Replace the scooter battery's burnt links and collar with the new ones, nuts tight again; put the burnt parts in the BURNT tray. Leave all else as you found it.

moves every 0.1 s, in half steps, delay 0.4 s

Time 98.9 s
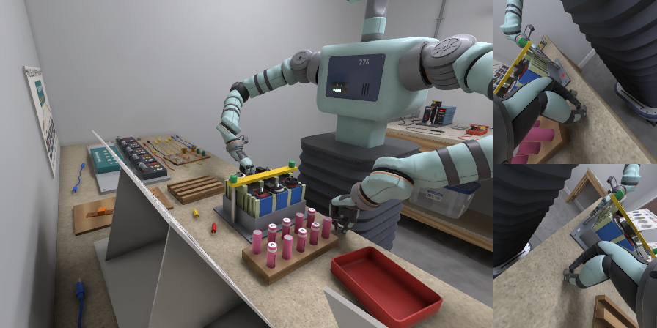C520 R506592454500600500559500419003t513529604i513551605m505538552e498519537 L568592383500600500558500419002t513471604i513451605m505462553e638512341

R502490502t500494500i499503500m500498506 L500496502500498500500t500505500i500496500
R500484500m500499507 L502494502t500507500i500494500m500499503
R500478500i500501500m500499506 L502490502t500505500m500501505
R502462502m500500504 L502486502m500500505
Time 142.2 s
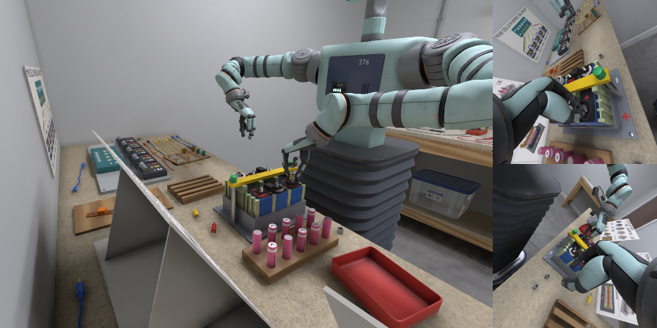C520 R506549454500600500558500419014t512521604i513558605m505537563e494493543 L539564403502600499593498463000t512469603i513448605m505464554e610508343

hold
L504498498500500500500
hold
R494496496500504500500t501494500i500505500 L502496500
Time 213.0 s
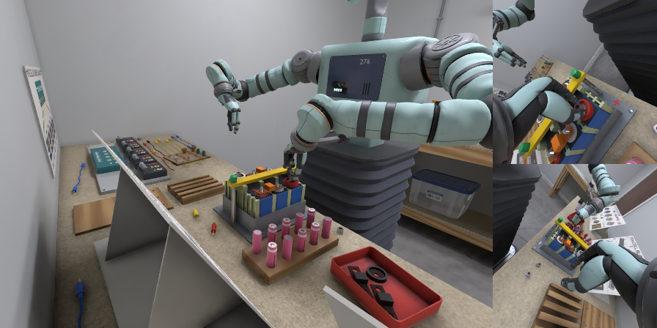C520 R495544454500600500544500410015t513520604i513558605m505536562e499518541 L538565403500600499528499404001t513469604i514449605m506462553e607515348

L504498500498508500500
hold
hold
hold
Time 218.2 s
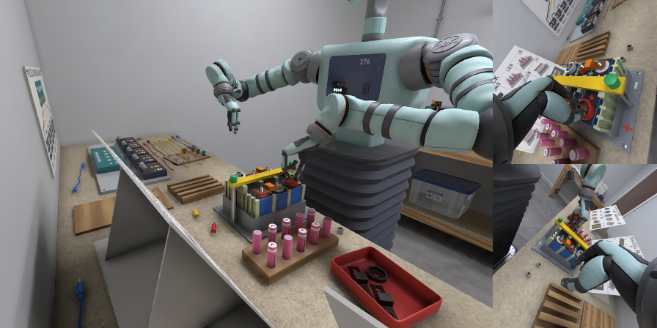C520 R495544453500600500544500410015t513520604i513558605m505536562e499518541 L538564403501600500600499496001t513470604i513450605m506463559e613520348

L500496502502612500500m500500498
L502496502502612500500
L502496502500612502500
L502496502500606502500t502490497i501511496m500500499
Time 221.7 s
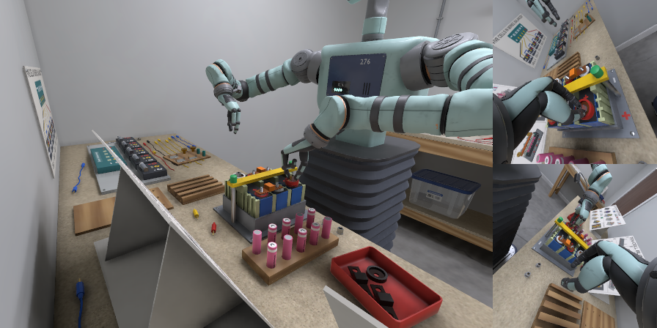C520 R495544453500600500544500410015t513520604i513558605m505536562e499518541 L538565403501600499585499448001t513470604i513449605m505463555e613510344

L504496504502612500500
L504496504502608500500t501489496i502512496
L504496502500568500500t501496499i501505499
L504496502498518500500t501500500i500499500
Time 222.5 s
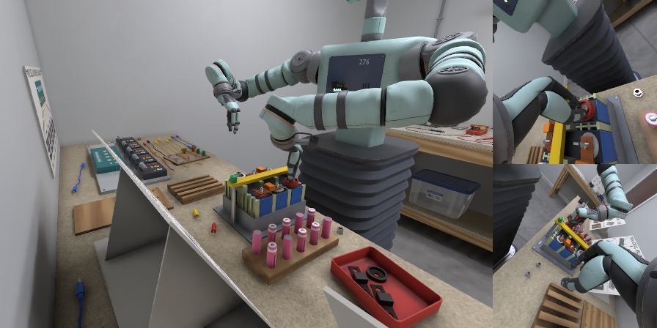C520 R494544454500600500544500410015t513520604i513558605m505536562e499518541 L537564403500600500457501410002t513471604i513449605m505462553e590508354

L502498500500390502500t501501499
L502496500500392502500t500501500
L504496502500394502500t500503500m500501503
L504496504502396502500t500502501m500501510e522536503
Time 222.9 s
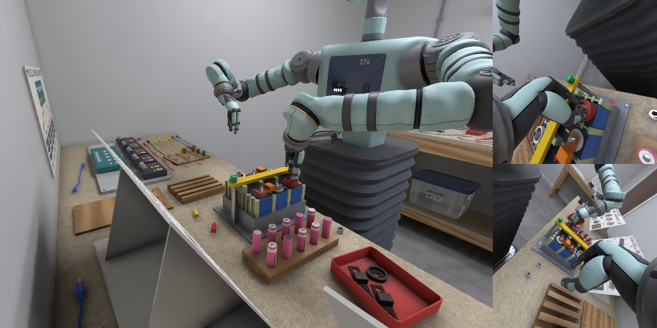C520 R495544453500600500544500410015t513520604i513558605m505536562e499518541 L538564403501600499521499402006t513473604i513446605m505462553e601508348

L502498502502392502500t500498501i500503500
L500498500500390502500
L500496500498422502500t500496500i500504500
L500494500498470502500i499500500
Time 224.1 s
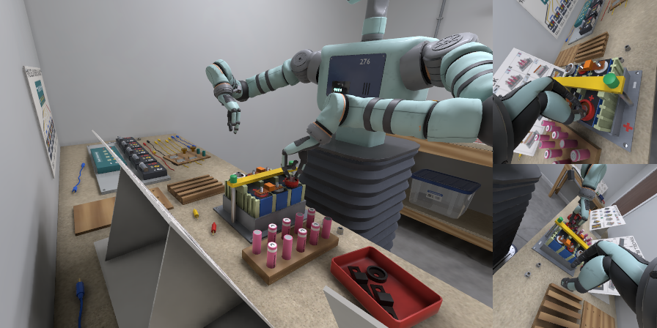C520 R495544453500600500544500410015t513520604i513558605m505536562e499518541 L538564403501600500600499492001t513470604i514450605m505463560e610515347

L500498500502604500500
L500498502500608500500m500500498
L502496502500612500500
L502498502502612500500
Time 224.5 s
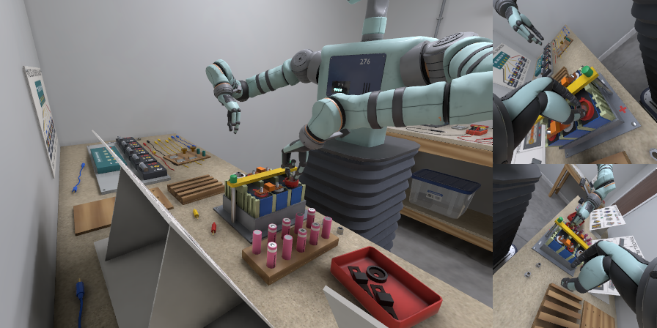C520 R495544453500600500544500410015t513520604i513558605m505536562e499518541 L538564403501600499565499424001t513470604i514449605m505463557e610503343

L502498502500594500500t500491497i501509497m500500499
L504496502498550500500t500498500i500501500m500500501
L504496502498496500500t500501500i500499500
L504498500498440500500t500501500i500498500
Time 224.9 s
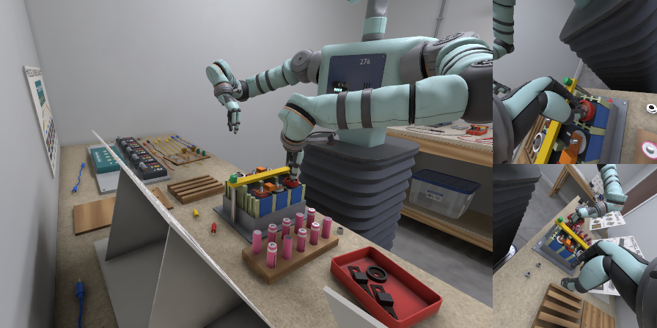C520 R495544453500600500544500410015t513520604i513558605m505536562e499518541 L538564403500600500488500401001t513470604i513450605m505463555e598505349

L504498498498404500500t499501500i500498500
L504498498500390500500t500501499i500497500
L504498498500390502500t500502499i500497500
L504498498500394502500t500502499
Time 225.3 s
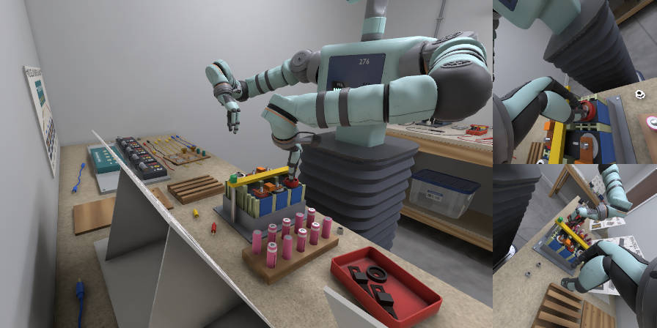C520 R494544454500600500544500410015t513520604i513558605m505536562e499518541 L538564403500600500469500405004t514473605i513449605m505463555e591506353

L504498502500400500500t500502500
L504498504500404500500t500502500m500500502e530526495
L502496502500404502500t499500500m500500507
L502496500500398502500t500496500i500503500
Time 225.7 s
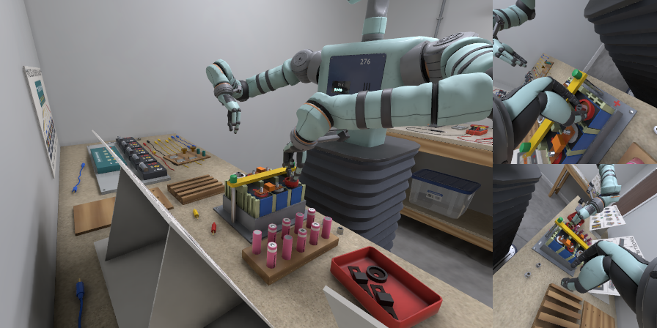C520 R495544453500600500544500410015t513520604i513558605m505536562e499518541 L538564403501600499548499412007t513474604i513446605m505463555e605504345

L502496498500394502500
L500496498498426502500
Lt500497500i500498500
Lt499500500i499500500
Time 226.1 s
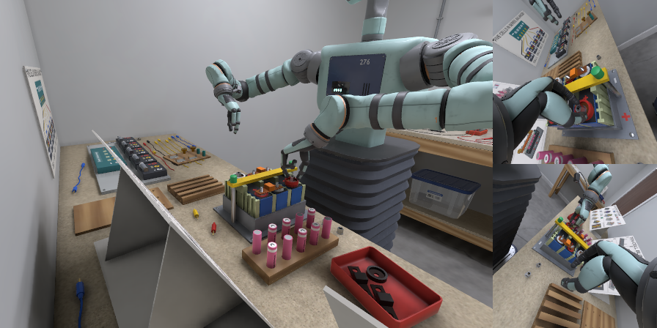C520 R495544453500600500544500410015t513520604i513558605m505536562e499518541 L538564403502600500595498469009t513476604i513445605m505464559e612507344

Lt500494498i501506498m500500499
L502500500500536500500t501488496i502513496m500500497
L502500500500584500500t501485495i502514495
L504498500500604500500m500500497
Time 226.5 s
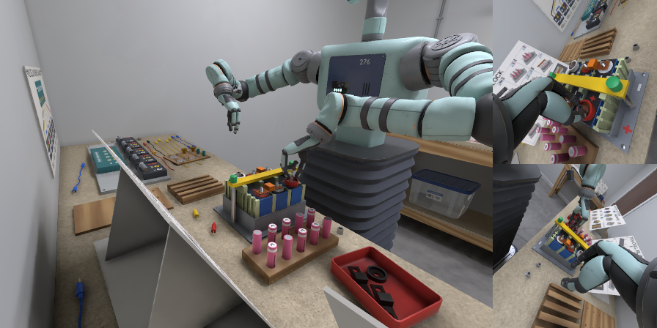C520 R495544454500600500544500410015t513520604i513558605m505536562e499518541 L538564403500600500599500511005t513472604i513446605m505463562e608515347

L502496500502604500500m500500497e498446488
L500496500502602500500
L500498500502600502500m500500497
L500498500502602502500
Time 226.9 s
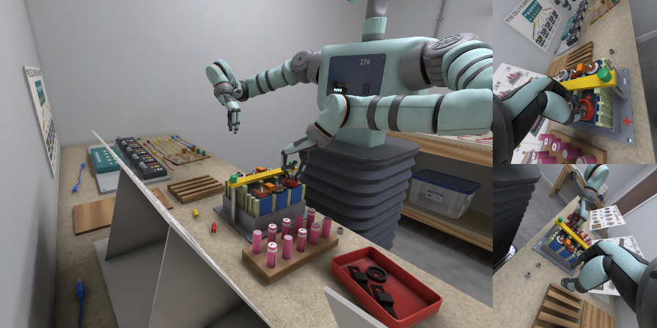C520 R495544453500600500544500410015t513520604i513558605m505536562e499518541 L538564403501600500598499480001t513470604i513449604m505463560e611511345

L500496502502608500500
L502496502502612498500m500500498
L502498502500612500500
L502496504500590500500t500493498i501507498
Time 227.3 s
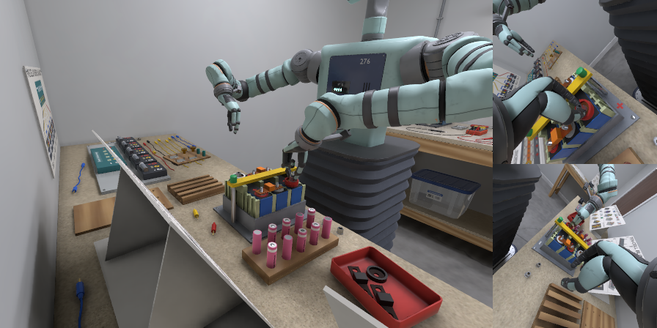C520 R495544453500600500544500410015t513520604i513558605m505536562e499518541 L538564403500600499547499412001t513470604i513449604m505463557e608502344

L502496502500544498500t500499500i500501500m500500501
L504496502498490500500t500501500i500499500
L506496500498436500500t500501500i500498500
L504498498500402500500t499501500i500498500
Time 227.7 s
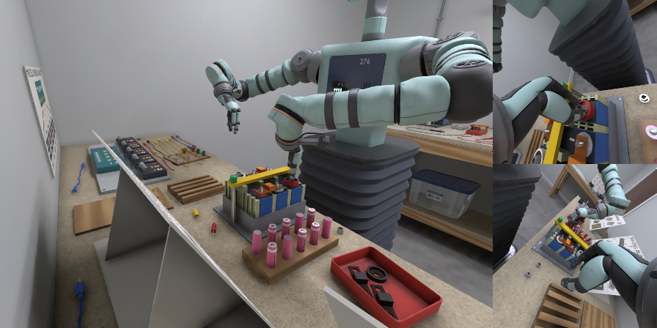C520 R495544453500600500544500410015t513520604i513558605m505536562e499518541 L538564403500600500468500405001t513470604i513449604m506463554e594506351

L504498498500390500500t500500499i500498500
L504498498500390500500
L502498500500396500500t500500499
L504498502500402500500
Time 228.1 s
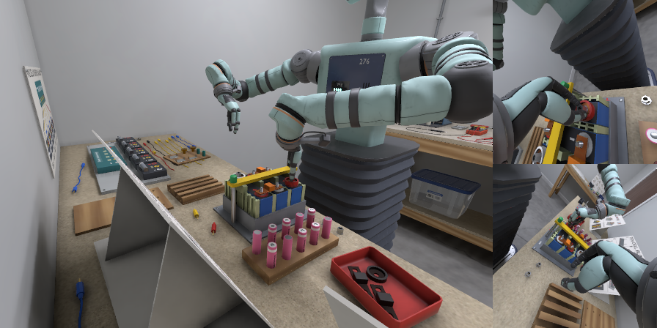C520 R495544454500600500544500410015t513520604i513558605m505536562e499518541 L538564403500600499489499401005t513473604i513448604m506463555e594506351

L504498504500406502500t500502500m500500501e530524495
L502496502500404502500t500502501i500498501m500501507
L502496498500398502500t500498501i500502501
L502496498500394502500
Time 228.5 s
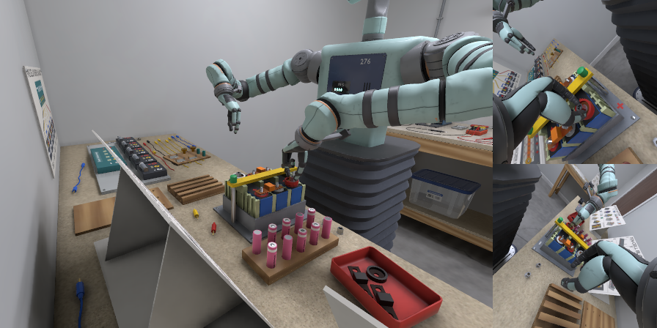C520 R495544453500600500544500410015t513520604i513558605m505536562e500518541 L538564403501600499557499418005t513473604i513446604m506463556e608502344

L500496500498426502500t500496500i500505500
L500496500498470502500t500499499i500502499
Lt500494498i501506498m500499499
Lt501488496i502511496m500500497
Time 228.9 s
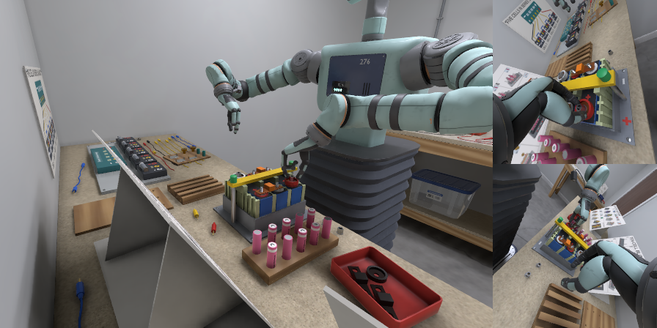C520 R495544453500600500544500410015t513520604i513558605m505536562e499518541 L538564403501600500598499479007t513474604i513445605m506464561e611510344

Lt501485495i502514495
Lm500500497
L502498500498518500500t501486495m500500497
L500500500500562498500
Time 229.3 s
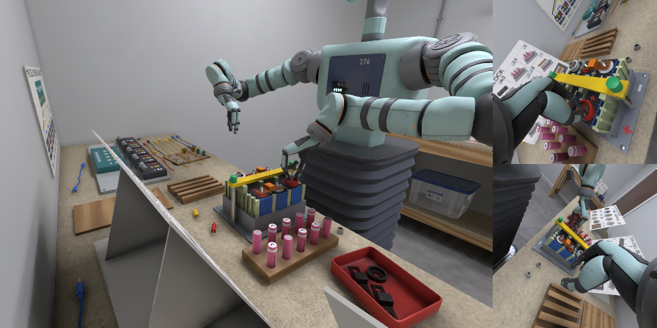C520 R495544453500600500544500410015t513520604i513558605m505536562e499518541 L538564403500600501599500512002t513471604i513449605m506463562e608515347

L502500500500596498500i502513495m500500497
L502498500500606500500
L502498498502604500500e488450492
L500498498502600500500m500500498
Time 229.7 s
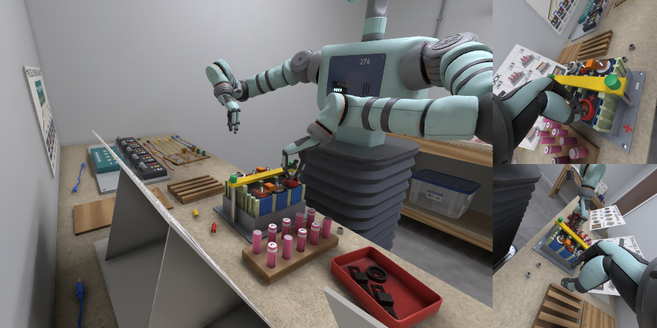C520 R495544454500600500544500410015t513520604i513558605m505536562e499518541 L538564403501600500600499499001t513470604i513450605m506463558e609514347

L500498500502600500500
L500498500502606500500
L502498502502612500500m500499498
L502498502502612498500
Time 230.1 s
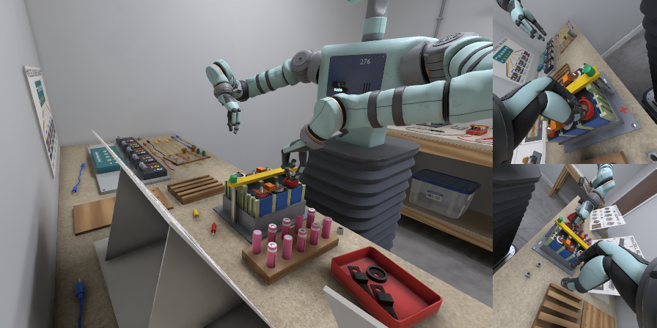C520 R495544453500600500544500410015t513520604i513558605m505536562e499518541 L538565403501600499570498429001t513469604i513449605m506463556e610502343

L502498502502608498500t500489496i502511496
L502498502500570500500t500496499i501504499m500500501
L504496502498518500500t500501500i500499500
L506498500498460498500i500499500
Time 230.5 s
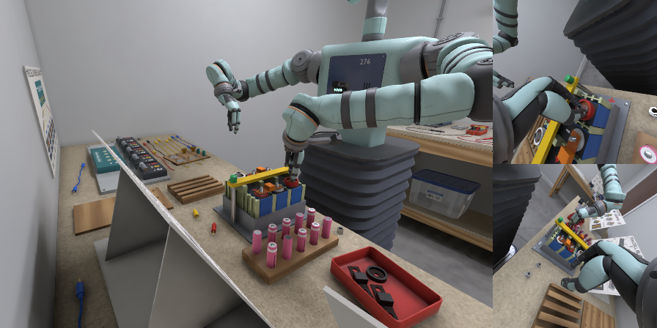C520 R495544453500600500544500410015t513520604i513558605m505536562e499518541 L538564403500600499496499400001t514470604i513449605m506463554e600505348

L506498500500412500500t500501500i500498500m500501501
L504498498500392500500t500502500i500498500m500501500
L504498498500390500500e567478464
L504498500500396502500i500499500
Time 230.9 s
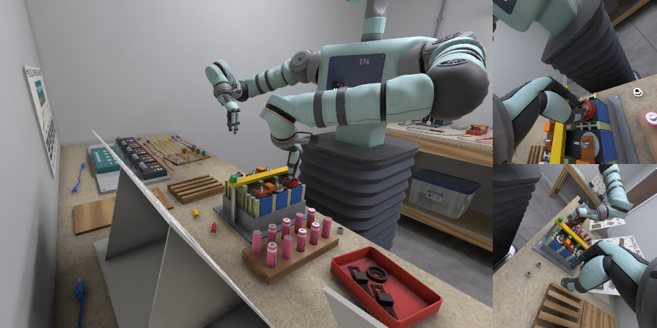C520 R494544454500600500544500410015t513520604i513558605m505536562e499518541 L537564403500600500463500407003t514471604i513448605m506463554e590505354

L504496502500402502500
L504496504502406500500m500500501e532506491
L504498502502406500500t499502500m500500504e530552501
L502498500500400502500t499498500i500502500m499500508
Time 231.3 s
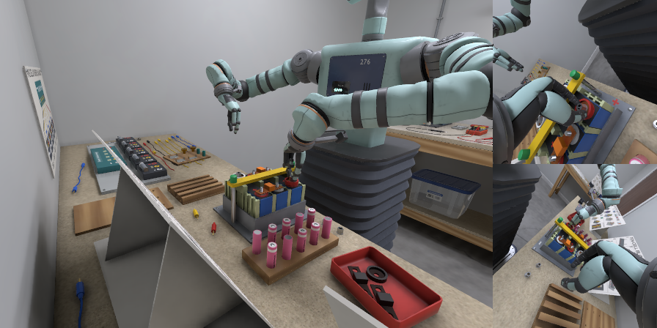C520 R495544453500600500544500410015t513520604i513558605m505536562e499518541 L538565402501600499540498409006t514473604i513446605m506463554e604503346

L502498498498394502500t499497500i500503500
L500496498498404502500
L500496500498446502500t499497500i499498500
Lt500497499i500503499
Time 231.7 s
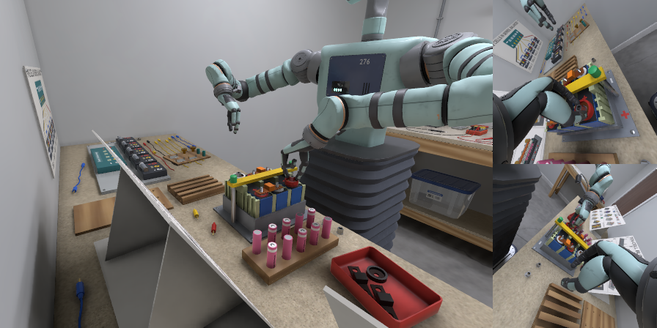C520 R495544454500600500544500410015t513520604i513558605m505536562e499518541 L538565403502600500591498459007t514474604i513446605m506464556e611505343

L502498500498496500500t501491497i501508497m500500498
L502498500498512500500t501486495i502514496m500500497
L502498500500556500500t501486495i502513496
L502498500500596498500t501486495m500500497
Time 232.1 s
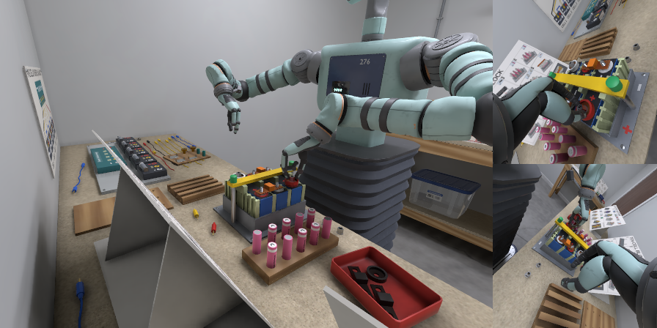C520 R495544454500600500544500410015t513520604i513558605m505536562e499518541 L538564403500600501599500512004t513472604i513446605m505464562e608515347

L502498500500606500500i502513495
L502498500502604500500m500500497
L500496498502602500500e474464501
L498496498502600500500
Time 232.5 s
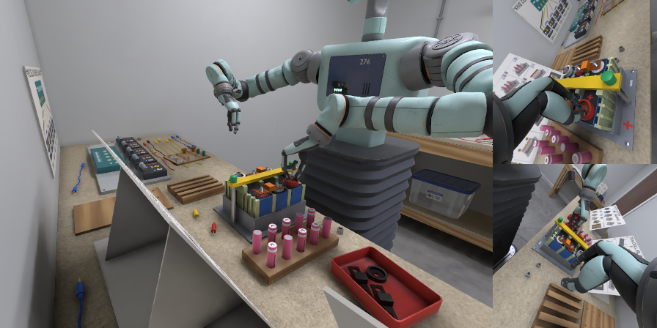C520 R495544453500600500544500410015t513520604i513558605m505536562e499518541 L538565403501600499599499484001t513470604i513449605m505464559e610512346

L500496500502606500500m500500498
L502498502502612500500
L502498502502614500500
L502496502500610498500t500488496i502511496m500500498
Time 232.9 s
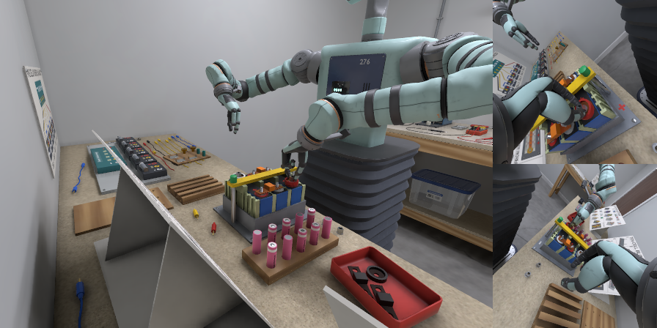C520 R495544454500600500544500410015t513520604i513558605m505536562e499518541 L538565403501600499558499418001t513470604i513449604m505463556e608501343

L502496502500574498500t500495499i501505499m500500499
L504496502500524500500t500501500i500499500m500500501
L506496500498466500500t500501500
L504498498498416500500t500501500i500498500
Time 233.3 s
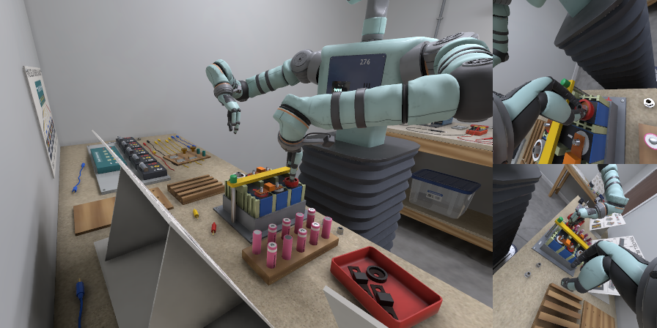C520 R495544453500600500544500410015t513520604i513558605m505536562e499518541 L538565403500600500478500403001t513470604i513449604m505463555e596505350

L504498498500394500500t500501500i500498500e571492459
L504498498500390500500i500498500
L504498500500394500500
L504498500500400502500
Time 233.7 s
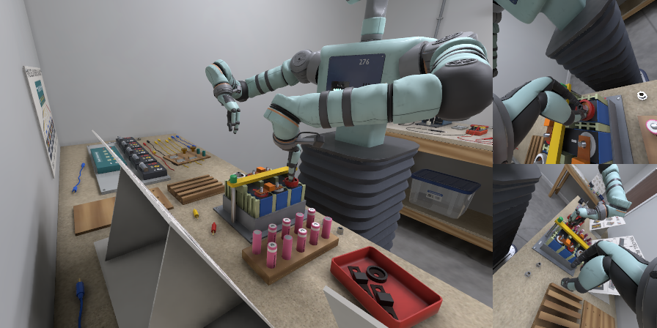C520 R494544454500600500544500410015t513520604i513558605m505536562e499518541 L537564403500600499477499403004t514472604i513448605m505463555e592505352

L504498502502406502500t500502500m500500501e530498491
L504496504502406500500m500500502e530546499
L502496502500402500500t499497500i499501500m500500507
L500498498498394502500i499502500
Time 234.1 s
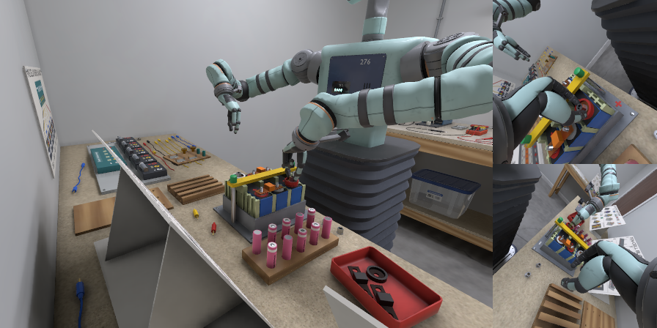C520 R495544453500600500544500410015t513520604i513558605m505536562e499518541 L538565402501600498556498417006t514473604i513446605m505463555e605501344

L500496498498400504500
L500496500498442504500t500499500i501500500
L500498500498482502500t501494498i501505499m500500499
L502498498498496500500t502488496i502511497m500500497
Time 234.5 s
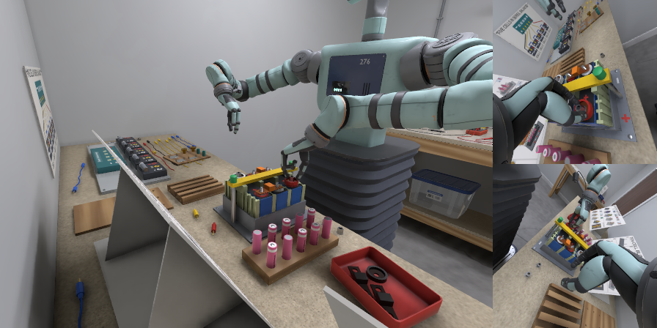C520 R495544453500600500544500410015t513520604i513558605m505536562e499518541 L538565403502600500597498476005t513473604i513446605m505464559e611507344

L502498498498508498500t502486495i502512496
L502498500500552498500t501486495i501511496m500500497
L502498500500592498500t501485494i502512495m500500497
L502498500500604500500t501485495
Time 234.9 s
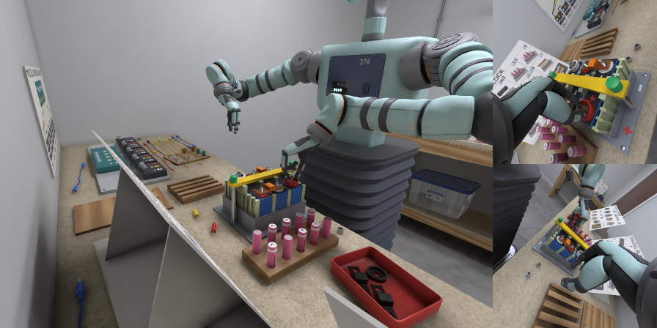C520 R495544454500600500544500410015t513520604i513558605m505536562e499518541 L538564403500600500599500513003t513471604i513448605m505464561e608514347

L502498500502602502500t501486495m500500497
L500496500502598500500
L498496500502596500500e468494509
L500496500502600502500i501513495m500500498
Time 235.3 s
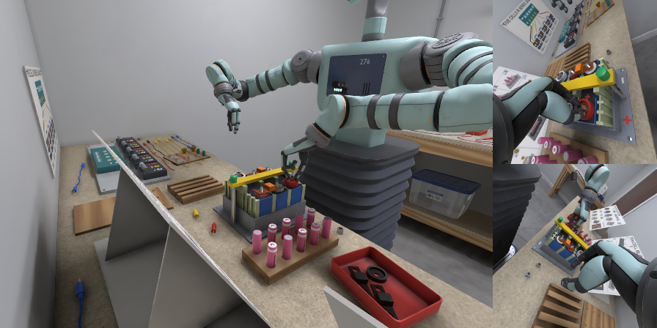C520 R495544453500600500544500410015t513520604i513558605m505536562e499518541 L538565403502600499594498466001t513469604i513449604m505463558e611508344

L502498502502608500500
L502498504500612500500
L502496504500614500500i502513496m500499499
L502496502500588500500t500493498i501507498
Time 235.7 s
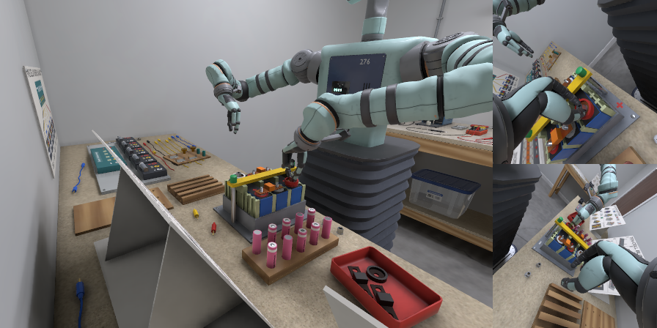C520 R495544453500600500544500410015t513520604i513558605m505536562e499518541 L538565403501600499546499411001t513469604i514449604m505463555e607500344

L502496502500540500500t500499500i500500499m500500501
L504496502498484500500t500501500i500499500m500501501
L504498500498430500500t499501500i500498500
L506498498498398500500t499501499i500498500e569492459
